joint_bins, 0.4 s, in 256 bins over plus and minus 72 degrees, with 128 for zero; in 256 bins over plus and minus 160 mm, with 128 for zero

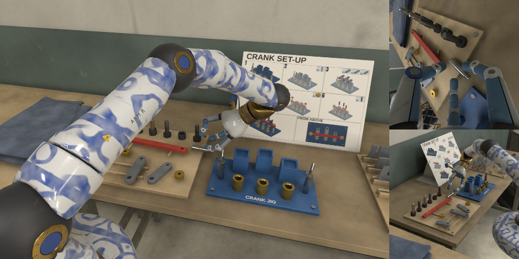R joints 16 65 -34 64 65 96 39, 581 -144 49, 7 71 -70, -8 -69 -71, 34, tips 0 -25 147, 22 13 147, -22 12 147. Torso joints 513. Base. Camera -106 -269 537, 81 20 -54, 24 -97 0

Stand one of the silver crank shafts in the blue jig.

128 131 129 125 126 128 125 62 128 128 128 128 128 128 128 128 128 128 128 128 128
